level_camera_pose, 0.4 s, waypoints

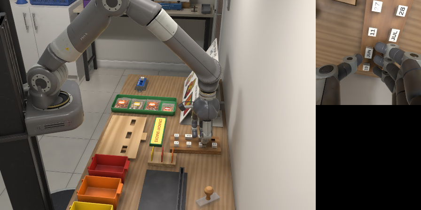R 178 752 1023, 0 100 0, -4 0 100, 22, tips 0 -24 176, 30 22 178, 0 21 178, -30 21 178. Camera 1603, 0 51 86, 100 0 0
R544688506500600500496500600022t500500500i500500500m500500500r500500500

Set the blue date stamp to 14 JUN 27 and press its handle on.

R544695506500600500496500600022
